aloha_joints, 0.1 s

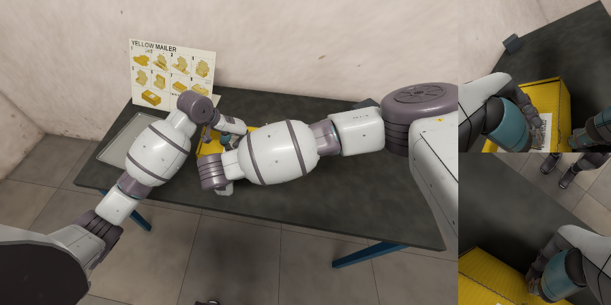R joints 87 13 -118 110 40 -74 -68, 529 95 830, 87 4 -49, -49 -1 -87, 0, tips 21 51 153, 30 66 155, 6 67 154. L joints 29 23 -22 109 47 -82 -26, 598 93 881, -1 0 -100, -53 85 1, 5, tips 22 -45 153, 30 -70 154, 6 -70 154. Torso joints 548. Base. Head 11 54. Camera 126 14 1518, 57 12 -81, 20 -98 0
[0.508, 0.408, -0.376, 1.898, 0.828, -1.429, -0.453, 0.04, 0.022, -0.045, 0.153, 0.030, -0.070, 0.154, 0.006, -0.070, 0.154, 1.522, 0.220, -2.063, 1.925, 0.702, -1.288, -1.183, 0.00, 0.021, 0.051, 0.153, 0.030, 0.066, 0.155, 0.006, 0.067, 0.154, 0.548, 0.000, 0.000, 0.000, 0.200, 0.950]

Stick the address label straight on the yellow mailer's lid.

[0.522, 0.406, -0.380, 1.897, 0.822, -1.443, -0.443, 0.13, 0.022, -0.038, 0.154, 0.030, -0.078, 0.155, 0.006, -0.078, 0.155, 1.525, 0.221, -2.061, 1.926, 0.703, -1.290, -1.183, 0.00, 0.021, 0.053, 0.152, 0.030, 0.062, 0.154, 0.006, 0.068, 0.154, 0.548, 0.000, 0.000, 0.000, 0.199, 0.951]
